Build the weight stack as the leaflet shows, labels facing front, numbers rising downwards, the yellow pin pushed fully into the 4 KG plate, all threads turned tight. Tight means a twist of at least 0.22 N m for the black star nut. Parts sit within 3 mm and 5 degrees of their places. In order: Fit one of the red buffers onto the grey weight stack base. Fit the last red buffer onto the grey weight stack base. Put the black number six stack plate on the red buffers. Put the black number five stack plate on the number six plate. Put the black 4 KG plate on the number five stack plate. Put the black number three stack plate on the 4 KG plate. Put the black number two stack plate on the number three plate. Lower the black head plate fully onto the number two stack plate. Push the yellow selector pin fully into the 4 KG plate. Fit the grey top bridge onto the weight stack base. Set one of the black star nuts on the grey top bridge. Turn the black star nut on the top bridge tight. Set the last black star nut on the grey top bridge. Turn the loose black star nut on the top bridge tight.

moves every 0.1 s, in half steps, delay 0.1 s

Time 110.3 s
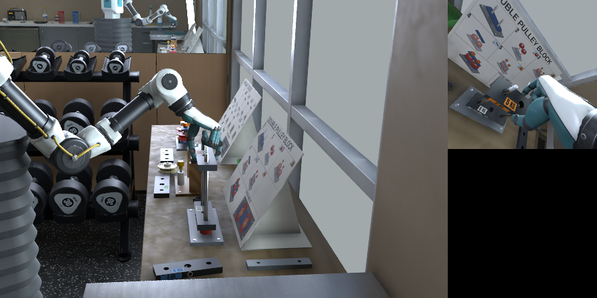C517 R491612591502598482599500511027t516517624i517572625m507545562r490543556l478542551e403600566

R496582500
R498580500
R498576500
R498572500
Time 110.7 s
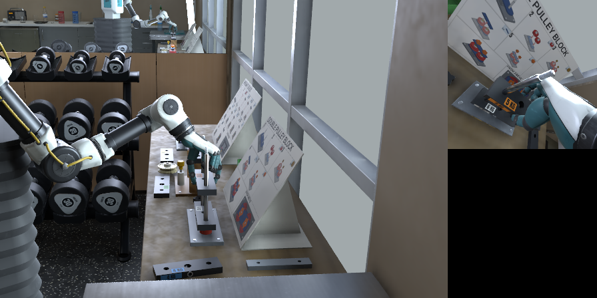C517 R491629591502598482599500511027t516517624i517572625m507545562r490543556l478542551e398604562

R498566500
R498554500
R498542500
R498530500
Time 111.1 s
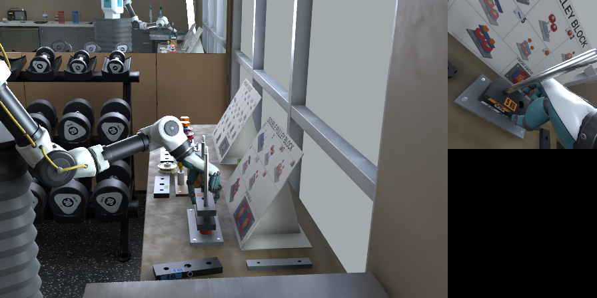C517 R491642591502598482599500510027t516516624i517572625m507545562r490543556l478542551e396606560

R496530500t500525495i501478494
R498518500t500508499i500492499
Rt500499500i500501500
R496500498t500497500i501504500
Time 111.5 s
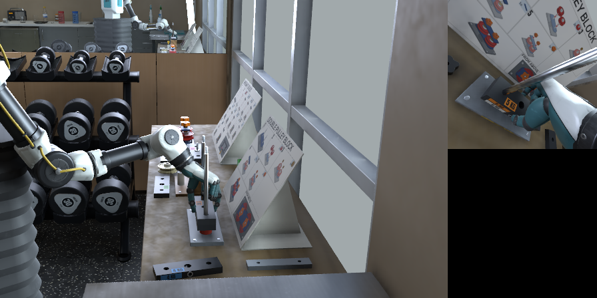C517 R491648591503598483599499511028t516515625i516572625m507545562r490543556l478542551e395607560

Rt500496500i501505500
Rt499492499i499512500m500499505r500498504l500498504
Rt499494499i498510500m500498507r500499504l500499503
Rt499497500i498506500m500498508r500498507l501498506
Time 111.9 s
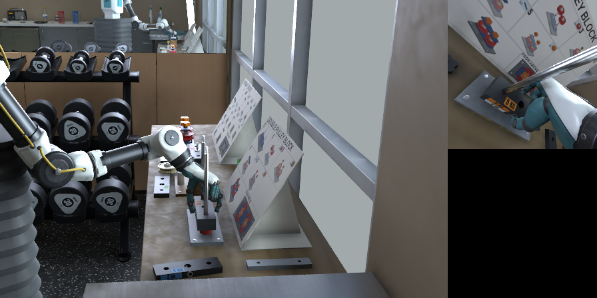C517 R491648591503598483599499511039t516509624i517582625m507544565r490542558l478540553e395607559

Rt500501500m500500506l501499504
Rm500501505r500500504l500500503
Rr500500502l500500502
Rr500500502
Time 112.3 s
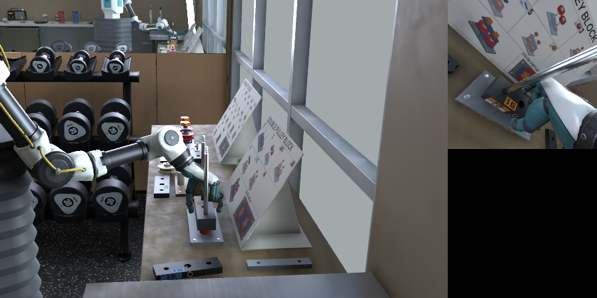C517 R491648591502598483599499511041t515508624i515585625m507543573r490541564l478540558e395607559

hold
Rr500500501l501500501
R498484502r500500501
R498466502
R486448500
